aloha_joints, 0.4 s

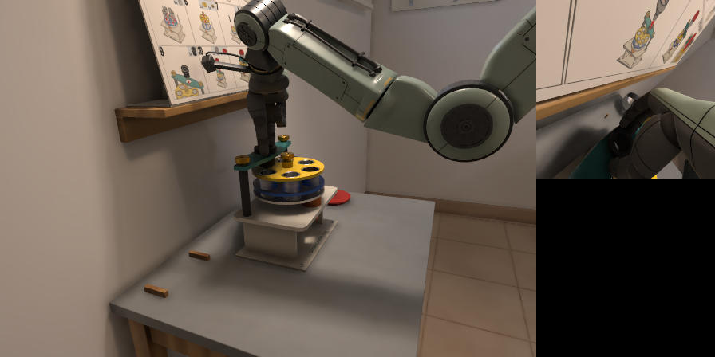R joints 18 31 91 -35 -104 52, 632 -294 223, -1 0 -100, 9 -100 0, 54, tips 19 20 149, 31 93 150, 8 92 150, -14 52 67. Torso joints 654. Camera 500 439 397, 17 -93 -32, -99 -15 -6
[0.319, 0.545, 1.596, -0.609, -1.808, 0.909, 0.47, 0.019, 0.020, 0.149, 0.031, 0.093, 0.150, 0.008, 0.092, 0.150, -0.014, 0.052, 0.067, 0.654]

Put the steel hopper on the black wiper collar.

[0.361, 0.554, 1.672, -0.595, -1.836, 0.807, 0.58, 0.019, 0.012, 0.149, 0.031, 0.100, 0.150, 0.008, 0.100, 0.150, -0.014, 0.049, 0.077, 0.654]
